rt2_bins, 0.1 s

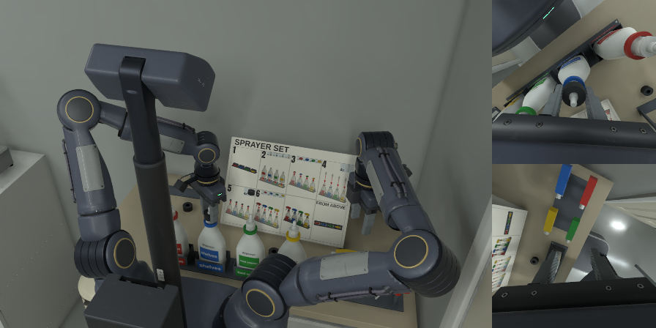R 299 -378 1138, 0 0 -100, -89 -46 0, 52. L 323 30 1058, -1 1 -100, 64 77 0, 34. Base. Camera -577 -304 1891, 80 20 -57, 24 -97 -1

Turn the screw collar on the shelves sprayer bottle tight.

0 128 128 128 128 128 128 134 128 128 128 128 128 128 148 128 128 128
